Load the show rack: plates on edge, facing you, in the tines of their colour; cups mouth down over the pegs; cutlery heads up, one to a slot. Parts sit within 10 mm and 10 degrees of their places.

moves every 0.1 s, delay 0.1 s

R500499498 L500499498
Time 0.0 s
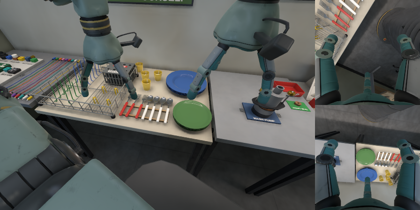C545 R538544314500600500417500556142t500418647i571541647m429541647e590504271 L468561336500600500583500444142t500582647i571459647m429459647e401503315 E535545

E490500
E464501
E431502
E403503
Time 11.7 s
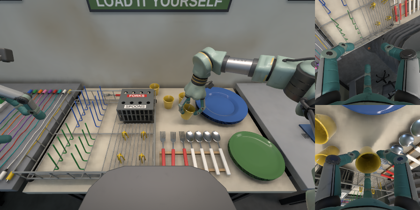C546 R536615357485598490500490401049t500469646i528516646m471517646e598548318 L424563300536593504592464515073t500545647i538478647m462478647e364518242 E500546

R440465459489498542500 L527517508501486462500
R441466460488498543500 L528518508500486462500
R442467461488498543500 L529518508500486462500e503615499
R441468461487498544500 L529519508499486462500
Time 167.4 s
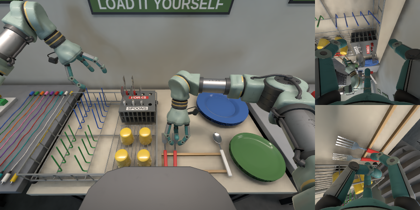C546 R521625322496589455496455411024t500525611i515508647m484509647e587561322 L432580374542590509458511590109t500563646i554469647m446469647e389552305 E500546

hold
Rt500500501
hold
hold
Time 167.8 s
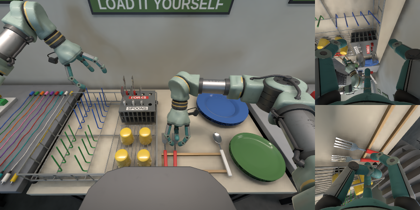C546 R521626322497589454495454411024t500525611i515508647m484509647e587561322 L432580374542590509458511590109t500563646i554469647m446469646e389552305 E500546

Rt500500499
hold
R500505498
R500515497t500500501
R500524497499500499500t500500501
R501528498
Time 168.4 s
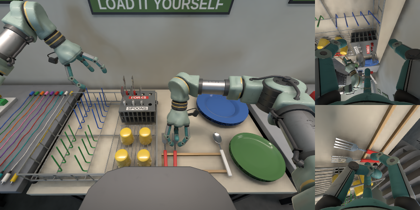C546 R521627322497589454495454411024t500525611i515508647m484509647e587563322 L432580374542590509458511590109t500563646i554469647m446469646e389552305 E500546

R501526498
R501520499t500500499
R500513498
hold
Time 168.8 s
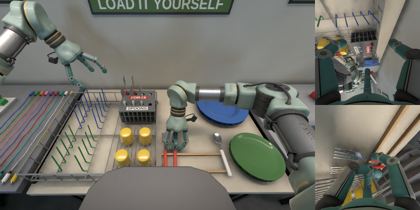C546 R521635321497588453495453412024t500525611i515508647m484509647e586568322 L432580374542590509458511590109t500563646i554469647m446469646e389552305 E500546

Rt500500501
Rt500500501
R501499499
hold
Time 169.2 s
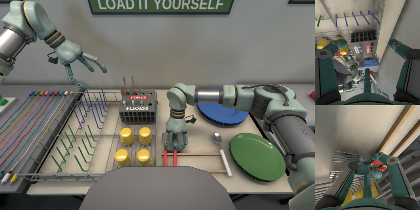C546 R521638321497588453495453412024t500525611i515508647m484509647e585569322 L432580374542590509458511590109t500563646i554469647m446469646e389552305 E500546

Rt500500498i496498500m504498500
Ri493496497m507496497
Rt500500499i492496496m508495496
Rt500500501i492496496m508495496
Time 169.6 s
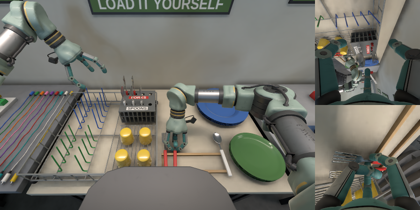C546 R521638321497588453495453412017t500525610i510506645m489506646e585569322 L432580374542590509458511590109t500563646i554469647m446469647e389552305 E500546

Ri493497497m507496497
Ri492497496m508497496
hold
Rt500499499i493499496m507499496
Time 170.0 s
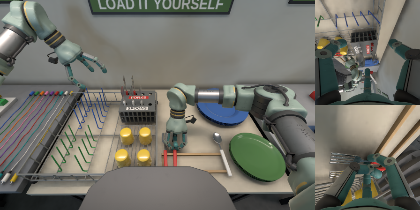C546 R521638321497588453495453412013t500525611i509503644m491503644e585569322 L432580374542590509458511590109t500563646i554469647m446469647e389552305 E500546

hold
Ri493500497
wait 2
R501494500501499501500
R501488502503498502500
R500476506506495504500
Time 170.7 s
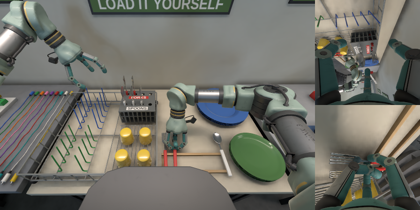C546 R521638321497589454495453412013t500524610i509503644m491503644e585569322 L432580374542590509458511590109t500563646i554469647m446469646e389552305 E500546

R500464511510491506500
R498451518515485509500
R497443524520480510500
R495441528524475511500
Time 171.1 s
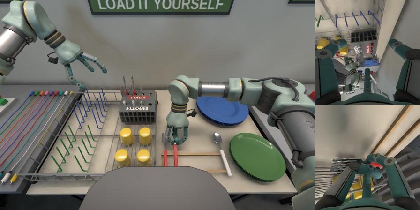C546 R520628325496592462505462408013t500524610i509503644m491503644e588562322 L432580374542590509458511590109t500563646i554469647m446469646e389552305 E500546

R494442531526472511500
R492445532527470511500
R490447533527469511500
R488450534526469512500
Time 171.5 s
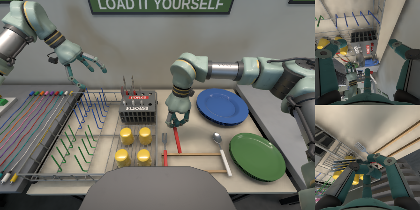C546 R518610336491599487536491407013t500524610i509503644m491503644e590547321 L432580374542590509458511590109t500563646i554469647m446469647e389552305 E500546

R486453536524468514500
R484456537522468517500
R482458539520469520500
R479461540518470523500
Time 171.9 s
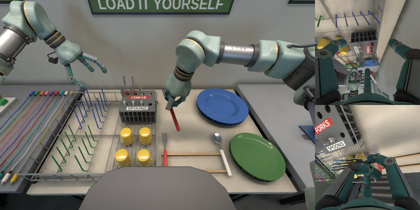C546 R514597346479598506562518424013t500524610i509503644m491503644e593540319 L432580374542590509458511590109t500563646i554469647m446469646e389552305 E500546

R475464541516472526500
R471469542515473529500
R467475543514475532500
R463483541514476532500
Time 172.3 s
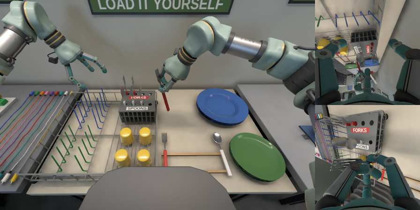C546 R504583361448584513574552457013t500524610i509503644m491503644e595545319 L432580374542590509458511590109t500563646i554469647m446469646e389552305 E500546

R461491539515478531500
R461499533515480527500
R465506526514483522500
R474508517511488516500
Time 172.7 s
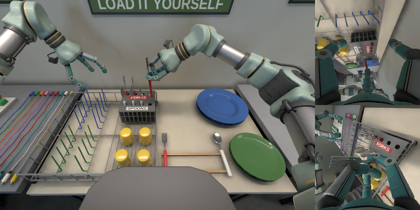C546 R491578374420560506559579484013t500524610i509503644m491503644e587558322 L432580374542590509458511590109t500563646i554469647m446469646e389552305 E500546

R483508510508492511500
R491504504
R496501501503498503500
hold
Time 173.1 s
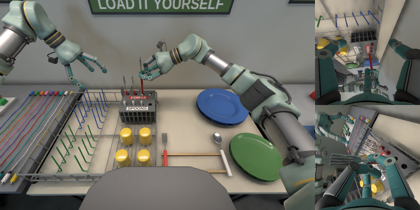C546 R483581379412547502547588499013t500524610i509503644m491503644e579566324 L432580374542590509458511590109t500563646i554469647m446469646e389552305 E500546

hold
hold
hold
R501500500
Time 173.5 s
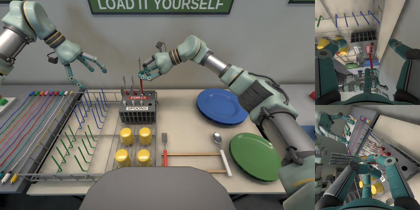C546 R483581379412547502547588500013t500524610i509503644m491503644e578567324 L432580374542590509458511590109t500563646i554469647m446469647e389552305 E500546

R501502503
R501504507
R501506509
R501507509
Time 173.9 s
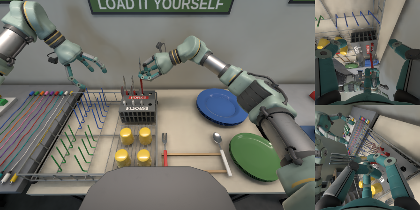C546 R483582380412547502547588500013t500524610i509503644m491503644e577567324 L432580374542590509458511590109t500563646i554469647m446469646e389552305 E500546

R502507508
R502506504
R501504501
R501504499
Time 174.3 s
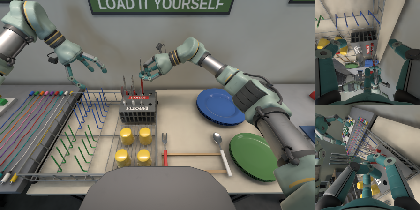C546 R483585384412547502547588500013t500524610i509503644m491503644e574567325 L432580374542590509458511590109t500563646i554469647m446469646e389552305 E500546

R501504499
R501505499
R501504498
R501504498
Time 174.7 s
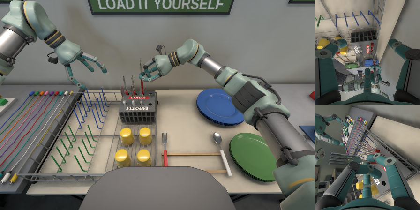C546 R483586384412547502547588500013t500524610i508503644m491503644e574568325 L432580374542590509458511590109t500563646i554469647m446469647e389552305 E500546

hold
hold
hold
R501497499
R501494498
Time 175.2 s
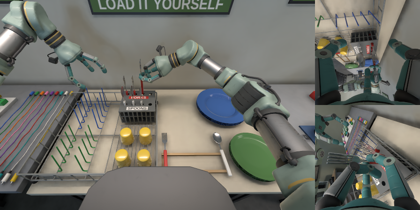C546 R483587384411546502546589500012t500524610i508501643m490501643e574569325 L432580374542590509458511590109t500563646i554469647m446469646e389552305 E500546

R502493497
R502494496
R502496496
R502498497
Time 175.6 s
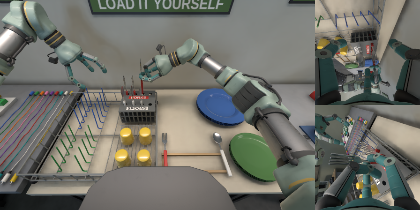C546 R483586384412547502547588500013t500524610i508503644m491503644e575568324 L432580374542590509458511590109t500563646i554469647m446469646e389552305 E500546

R501501497
R501503498
R501504498
R501504498
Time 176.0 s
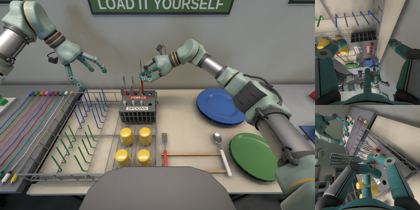C546 R483586383412547502547588500013t500524610i508503644m491503644e575568324 L432580374542590509458511590109t500563646i554469647m446469646e389552305 E500546

hold
R501501498
hold
hold
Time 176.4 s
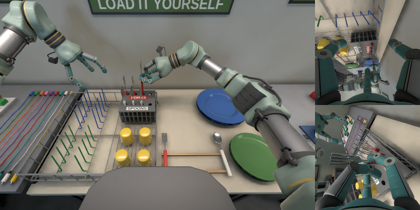C546 R483587383412547502547588500013t500524610i508503644m491503644e575569324 L432580374542590509458511590109t500563646i554469647m446469646e389552305 E500546

hold
R499511499500500499500
R498522498500500497500
R498526498
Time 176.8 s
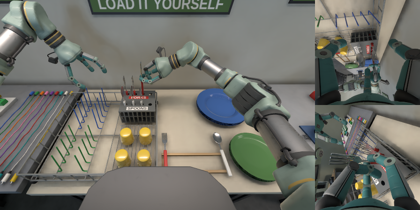C546 R483589383412547502547588500013t500524610i508503644m491503644e575570324 L432580374542590509458511590109t500563646i554469647m446469646e389552305 E500546

R499519498
R500513498
R501508498
hold
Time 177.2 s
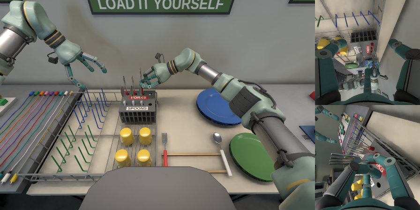C546 R482596383413549502549587500013t500524610i508503644m491503644e573573324 L432580374542590509458511590109t500563646i554469647m446469646e389552305 E500546

hold
hold
R501499498
hold
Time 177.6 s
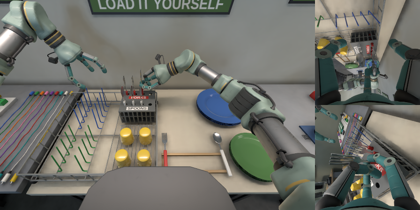C546 R482597383413549502549587500013t500524610i508503644m491503644e573573324 L432580374542590509458511590109t500563646i554469647m446469646e389552305 E500546

hold
R501511500
R500523501
R500527501
R500522500
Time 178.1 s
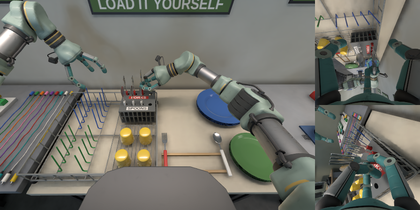C546 R482600384413549502549587500013t500524610i508503644m491503644e573575323 L432580374542590509458511590109t500563646i554469647m446469646e389552305 E500546

R501512499
hold
R501501498
hold
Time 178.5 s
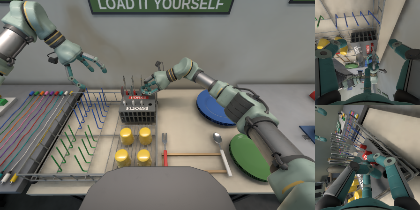C546 R482606384413549502549587500013t500524610i508503644m491503644e571578323 L432580374542590509458511590109t500563646i554469647m446469646e389552305 E500546

hold
Rt500501498i504502500m496502500
hold
hold
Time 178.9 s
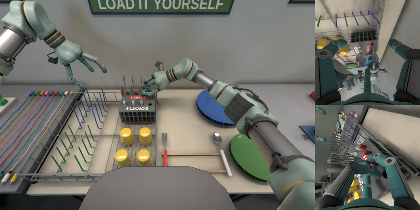C546 R482607384413549502549587500014t500525609i509503644m490503644e571578323 L432580374542590509458511590109t500563646i554469647m446469646e389552305 E500546

Rt500499499i503502500m497502500
Ri504504501m496504501
Rt500499499i505505502m494505502
Rt500500498i505504502m496504502
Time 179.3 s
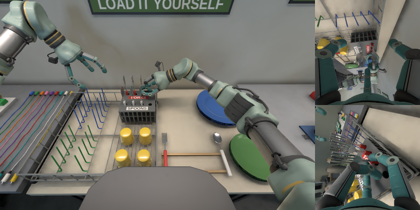C546 R482607384413549502549587500021t500525607i513506644m486506644e571578323 L432580374542590509458511590109t500563646i554469647m446469646e389552305 E500546

Ri503503502m498502502
hold
Rt500500501
hold
Rt500501502
Rt500501502
Rt500501502
R510495497499502500500t500500503
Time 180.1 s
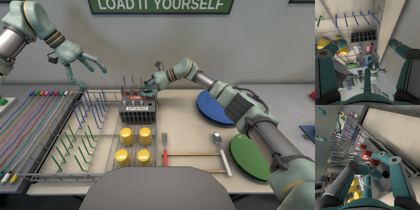C546 R482607384413549502549587500029t500525607i518511646m482510646e571578323 L432580374542590509458511590109t500563646i554469647m446469647e389552305 E500546

R525489496496505500500
R541487491491511500500t500500502
R551490485485518501500
R554497479479523502500t500500499
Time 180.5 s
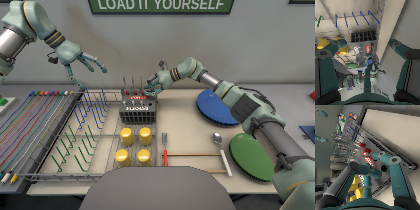C546 R488605383413549504549587494029t500525611i518511646m482510646e578578321 L432580374542590509458511590109t500563646i554469647m446469647e390552305 E500546

R554502474475527502500
R551506471471528503500
R549507469469529503500t500500501
R547509467467529503500e548501467
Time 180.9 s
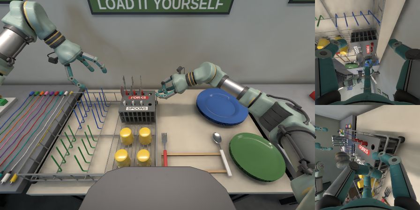C546 R505605377415551516542582460029t500525610i518511646m482510646e599580313 L432580374542590509458511590109t500563646i554469647m446469646e389552305 E500546

R546509467466528502500e543498468
R544510466466528501500
R542509466466529500500t500500499
R540510465466529499500
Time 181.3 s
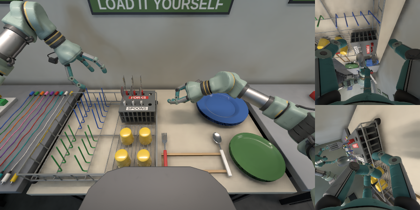C546 R520608367420556523521561423029t500525611i518511646m482510646e615579302 L432580374542590509458511590109t500563646i554469647m446469646e389552305 E500546

R539510465466530497500
R538510465467530496500t500500501
R537510465469531495500
R536510464470532494500
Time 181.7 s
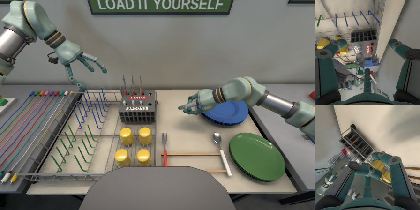C546 R533612357430567525493528404029t500526610i518511646m482510646e625575293 L432580374542590509458511590109t500563646i554469647m446469647e389552305 E500546

R536510464471533493500
R535510463472534492500t500500499
R535511463474535491500
R534511462475536491500
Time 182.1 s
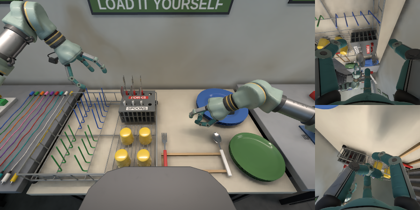C546 R545616345444580524459498409029t500526611i518511646m482510646e632570285 L432580374542590509458511590109t500563646i554469647m446469646e389552306 E500546

R535511462476537492500t500500501
R535511461476537493500
R536512460476537493500
R537513458476537494500
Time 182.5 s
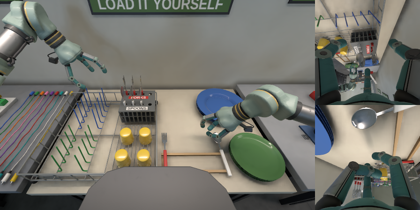C546 R557621333461590519426482435029t500526611i518511646m482510646e636567279 L432580374542590509458511590109t500563646i554469647m446469646e389552306 E500546

R538515457476537495500t500500499
R537517459477534496500
R532521465479530498500
R525522475484522499500
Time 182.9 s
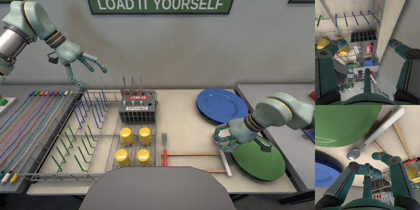C546 R568625322471595510408475471029t500526611i518511646m482510646e641565270 L432580374542590509458511590109t500563646i554469647m446469646e389552306 E500546

R518523486t500500501
R512520494
R507516497
R503510499t500500499
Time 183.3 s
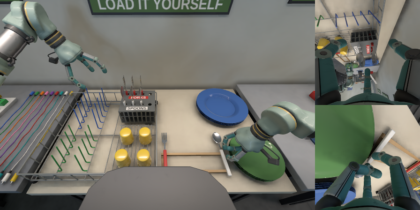C546 R577633314474596500404474498029t500526611i518511646m482510646e642566265 L432580374542590509458511590109t500563646i554469647m446469646e389552306 E500546

R500505499
R495501499
R488500499t500500501
R483499499
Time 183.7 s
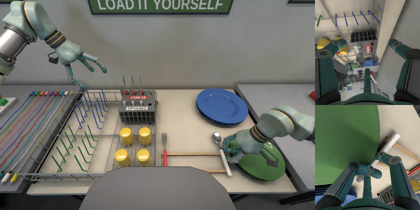C546 R578636314474597500403474498029t500526610i518511646m482510646e642567265 L432580374542590509458511590109t500563646i554469647m446469646e389552306 E500546

R481499499
R485497499e494502514
R491496499t500500499
R496490499500497500500
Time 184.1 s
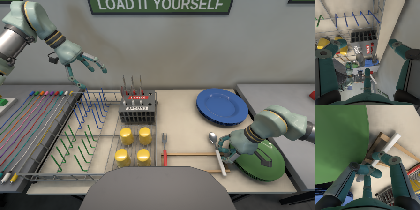C546 R573636314474597500403474498029t500526612i518511646m482510646e641569268 L432580374542590509458511590109t500563646i554469647m446469646e389552306 E500546

R498481500499492501500
R498476502498482502500
R496478505497472503500
R494484507496463505500t500500501
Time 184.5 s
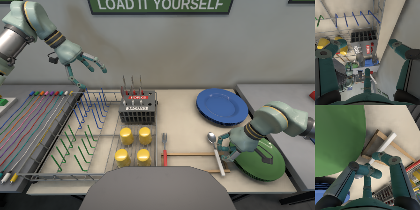C546 R571633314474596498404474494029t500526611i518511646m482510646e640567270 L432580374542590509458511590109t500563646i554469647m446469646e389552306 E500546

R493488508495459506500
R492490509495457506500t500500499
R492491510496456506500
R492492510496456505500
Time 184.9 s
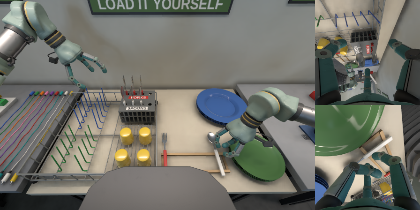C546 R569627316473594481418467454029t500526611i518511646m482510646e636566279 L432580374542590509458511590109t500563646i554469647m446469647e389552306 E500546

R492493511497455505500t500500501
R492493511497455504500
R492494512498455504500
R492496511498456503500
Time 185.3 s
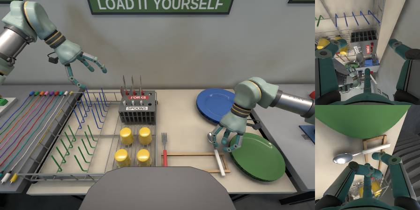C546 R567625319481592465451460422029t500526611i518511646m482510646e629564291 L432580374542590509458511590109t500563646i554469647m446469646e389552306 E500546

R492501511498457503500t500500499
R494503509498465503500
R496502505498478502500
R499500502499489501500t500500501
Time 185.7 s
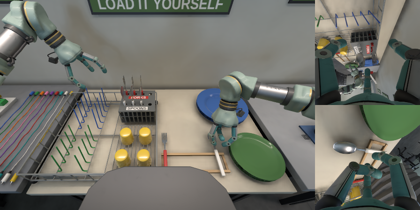C546 R565625322497590457493457410029t500526610i518511646m482510646e620560302 L432580374542590509458511590109t500563646i554469647m446469646e389552305 E500546

hold
hold
hold
Rt500500499
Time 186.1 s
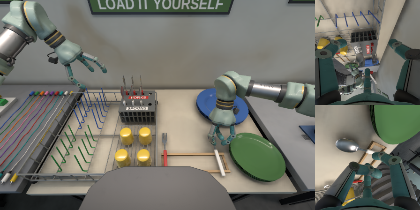C546 R565626323500590456502456410029t500526611i518511646m482510646e618559304 L432579374542590509458511590109t500563646i554469647m446469646e389552305 E500546

hold
hold
Rt500500501
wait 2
R499500499
Rt500500499
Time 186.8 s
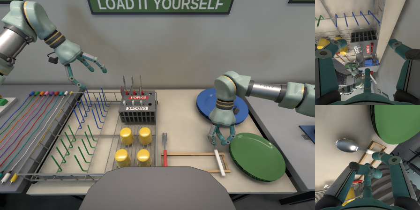C546 R565626323500590456502456410029t500526611i518511646m482510646e618559304 L432580374542590509458511590109t500563646i554469647m446469646e389552305 E500546

hold
hold
hold
R500509498t500500501
R499519497500501499500
